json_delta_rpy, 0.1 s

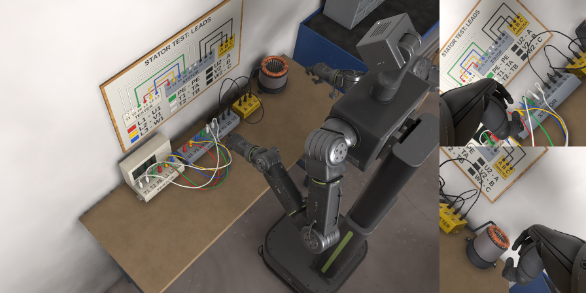R 401 -235 1011, 51 -4 -86, 86 6 51, 8, tips 15 25 90, 15 54 92, 6 37 62, -8 33 55, -18 33 50. L 401 234 1010, 51 5 -86, -86 7 -51, 8, tips 15 -24 90, 15 -54 91, 6 -36 63, -8 -34 55, -18 -33 50. Base. Camera -161 885 2383, 37 -38 -85, -71 -70 1

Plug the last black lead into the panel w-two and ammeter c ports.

{"done": true}
